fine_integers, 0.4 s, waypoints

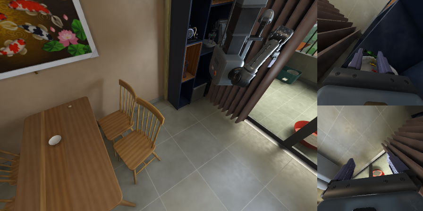R 389 45 1304, 0 0 -100, 0 100 0, 94. L 94 875 1171, -1 1 -100, -91 42 1, 41. Base. Camera -554 -1135 1950, -4 69 -73, 100 4 -2
38936,4491,130431,10,31413,-17,9400,9352,87459,117097,16879,-26460,-130,4134,0,0,0

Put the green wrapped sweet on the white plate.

38945,4453,130432,9,31414,-16,9400,9367,87416,117061,16881,-26463,-141,3874,-863,-12134,14
